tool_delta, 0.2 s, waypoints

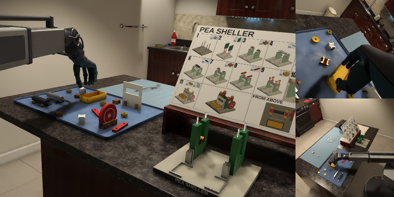R -258 297 1147, 9 100 -3, 31 0 95, 37, tips 15 22 121, 21 74 123, 4 74 123, -13 75 120, -28 76 107. Base. Camera 381, 2 29 96, 100 -7 0

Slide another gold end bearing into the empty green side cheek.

R538521516498500481501t500500500i500499500m500500500r500500500l500501500
